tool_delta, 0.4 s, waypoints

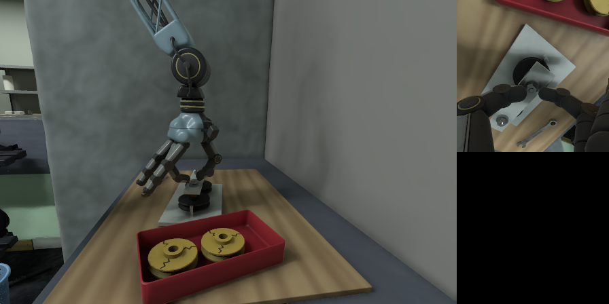R -88 195 548, 0 100 0, -81 0 -58, 18, tips 0 -22 158, 30 123 159, 0 19 161, -30 122 159. Camera 299, 1 21 98, 100 -2 0

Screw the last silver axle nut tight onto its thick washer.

R501498500500500403501t500500500i500502498m500500500r500503498
